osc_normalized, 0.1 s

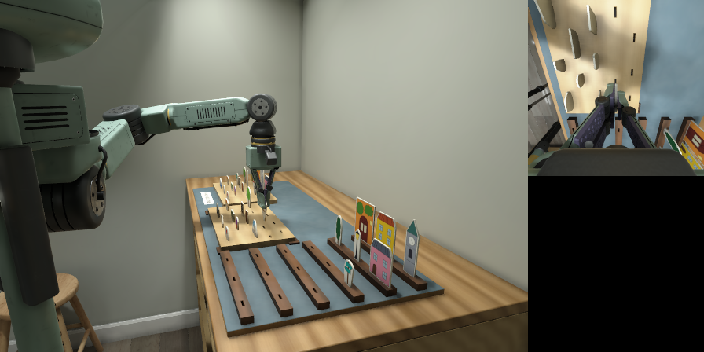R 670 -127 105, 0 0 -100, 71 -71 0, 2. Base. Camera -54 -545 369, 84 49 -23, 50 -87 -1

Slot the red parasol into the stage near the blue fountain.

[0.000, -0.002, -0.022, 0.000, 0.000, 0.000, 1.00, 0.000, 0.000, 0.000]
